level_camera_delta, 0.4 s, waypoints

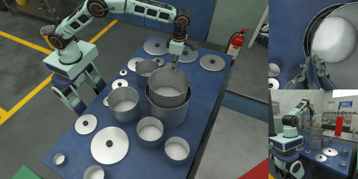R 154 683 698, -3 100 -3, -41 -4 -91, 3. Base. Camera 971, -7 77 64, 100 9 0

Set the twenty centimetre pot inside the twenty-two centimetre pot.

R500544500498500501497
